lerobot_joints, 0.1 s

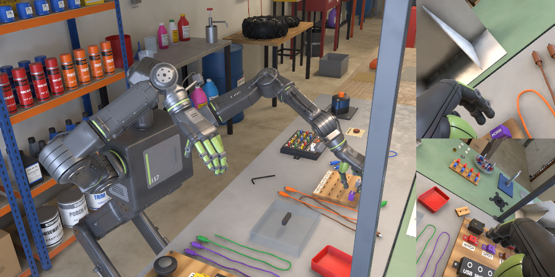R joints 136 38 -84 97 -81 101 -120, 421 -142 1184, 0 0 -100, 100 0 0, 96, tips 15 -12 123, 21 106 124, 4 106 125, -13 107 122, -28 104 102. L joints -50 135 38 85 90 -44 48, 610 349 925, 4 2 -100, -99 -16 -4, 27, tips 14 -26 125, 24 -68 125, 6 -67 125, -10 -40 66, -22 -39 60. Torso joints 290. Base. Camera 1031 -797 1676, -61 67 -44, 76 65 -5
{"right_j1.pos": 136.1, "right_j2.pos": 37.8, "right_j3.pos": -84.1, "right_j4.pos": 96.8, "right_j5.pos": -81.4, "right_j6.pos": 100.5, "right_j7.pos": -119.7, "right_grip.pos": 100, "right_thumb_x.pos": 15.0, "right_thumb_y.pos": -12.0, "right_thumb_z.pos": 123.1, "right_index_x.pos": 21.1, "right_index_y.pos": 105.6, "right_index_z.pos": 124.2, "right_middle_x.pos": 4.0, "right_middle_y.pos": 106.3, "right_middle_z.pos": 125.3, "right_ring_x.pos": -12.5, "right_ring_y.pos": 106.7, "right_ring_z.pos": 121.6, "right_little_x.pos": -28.1, "right_little_y.pos": 104.4, "right_little_z.pos": 102.2, "left_j1.pos": -49.6, "left_j2.pos": 134.6, "left_j3.pos": 38.4, "left_j4.pos": 84.9, "left_j5.pos": 90.3, "left_j6.pos": -43.8, "left_j7.pos": 47.6, "left_grip.pos": 28, "left_thumb_x.pos": 14.5, "left_thumb_y.pos": -25.9, "left_thumb_z.pos": 124.6, "left_index_x.pos": 24.1, "left_index_y.pos": -67.8, "left_index_z.pos": 125.5, "left_middle_x.pos": 5.9, "left_middle_y.pos": -67.0, "left_middle_z.pos": 125.1, "left_ring_x.pos": -9.8, "left_ring_y.pos": -39.9, "left_ring_z.pos": 66.1, "left_little_x.pos": -21.5, "left_little_y.pos": -38.7, "left_little_z.pos": 59.8, "t1.pos": 290.2, "forward.pos": 0.0, "left.pos": 0.0, "turn_left.pos": 0.0}

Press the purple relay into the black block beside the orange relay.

{"right_j1.pos": 136.1, "right_j2.pos": 37.8, "right_j3.pos": -84.1, "right_j4.pos": 96.8, "right_j5.pos": -81.4, "right_j6.pos": 100.5, "right_j7.pos": -119.8, "right_grip.pos": 100, "right_thumb_x.pos": 14.9, "right_thumb_y.pos": -12.0, "right_thumb_z.pos": 123.1, "right_index_x.pos": 21.1, "right_index_y.pos": 105.6, "right_index_z.pos": 124.3, "right_middle_x.pos": 3.9, "right_middle_y.pos": 106.3, "right_middle_z.pos": 125.3, "right_ring_x.pos": -12.6, "right_ring_y.pos": 106.7, "right_ring_z.pos": 121.6, "right_little_x.pos": -28.2, "right_little_y.pos": 104.3, "right_little_z.pos": 102.2, "left_j1.pos": -49.7, "left_j2.pos": 134.6, "left_j3.pos": 38.4, "left_j4.pos": 84.8, "left_j5.pos": 90.3, "left_j6.pos": -43.7, "left_j7.pos": 47.5, "left_grip.pos": 28, "left_thumb_x.pos": 14.7, "left_thumb_y.pos": -25.5, "left_thumb_z.pos": 124.2, "left_index_x.pos": 24.1, "left_index_y.pos": -67.7, "left_index_z.pos": 125.5, "left_middle_x.pos": 5.9, "left_middle_y.pos": -67.0, "left_middle_z.pos": 125.0, "left_ring_x.pos": -9.8, "left_ring_y.pos": -40.0, "left_ring_z.pos": 65.9, "left_little_x.pos": -21.1, "left_little_y.pos": -39.2, "left_little_z.pos": 59.5, "t1.pos": 290.3, "forward.pos": 0.0, "left.pos": 0.0, "turn_left.pos": 0.0}
